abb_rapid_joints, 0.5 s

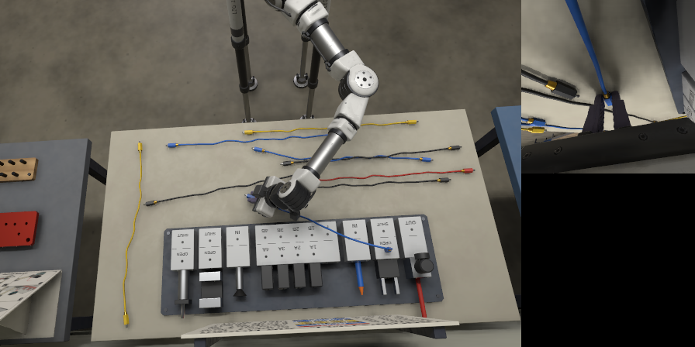R joints -39 76 89 78 70 81 -101, 781 -121 16, -24 -52 -82, 91 -42 0, 14. Torso joints 619. Base. Camera 1089 -66 1110, -33 -3 -94, 5 100 -4
MoveAbsJ [-39.2,76.4,88.5,78.3,69.5,80.8,-100.9], vmax, fine, tool0;
g_MoveTo 13.6;
Set_torso [619.2];
Set_base [0.0,0.0,0.0];

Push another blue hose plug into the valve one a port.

MoveAbsJ [-36.1,86.6,87.3,79.2,70.5,87.5,-100.1], vmax, fine, tool0;
g_MoveTo 0.3;
Set_base [-0.1,0.0,0.0];
